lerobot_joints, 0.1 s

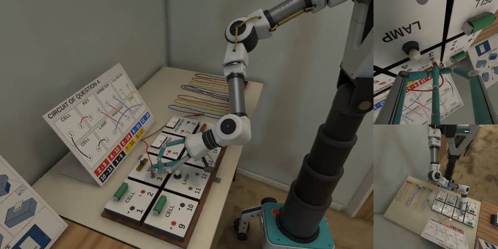R joints 63 0 -125 80 2 -73 96, 620 167 83, 83 8 -55, 45 47 76, 12, tips 0 -1 197, 13 11 197, 18 -10 178. Torso joints 518. Base. Camera 444 753 711, 9 -79 -60, -99 -12 0
{"j1.pos": 62.7, "j2.pos": 0.0, "j3.pos": -124.8, "j4.pos": 79.7, "j5.pos": 2.3, "j6.pos": -72.5, "j7.pos": 96.3, "grip.pos": 7, "thumb_x.pos": 0.0, "thumb_y.pos": -0.6, "thumb_z.pos": 196.5, "index_x.pos": 12.7, "index_y.pos": 11.0, "index_z.pos": 196.7, "middle_x.pos": 17.8, "middle_y.pos": -10.3, "middle_z.pos": 178.5, "t1.pos": 518.2, "forward.pos": 0.0, "left.pos": 0.0, "turn_left.pos": 0.0}

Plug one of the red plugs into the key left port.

{"j1.pos": 61.8, "j2.pos": -0.2, "j3.pos": -125.2, "j4.pos": 78.3, "j5.pos": 1.6, "j6.pos": -71.8, "j7.pos": 96.9, "grip.pos": 0, "thumb_x.pos": 0.0, "thumb_y.pos": 8.0, "thumb_z.pos": 192.8, "index_x.pos": 0.2, "index_y.pos": -0.2, "index_z.pos": 191.3, "middle_x.pos": 17.9, "middle_y.pos": -10.4, "middle_z.pos": 178.4, "t1.pos": 518.2, "forward.pos": 0.0, "left.pos": -0.1, "turn_left.pos": 0.0}
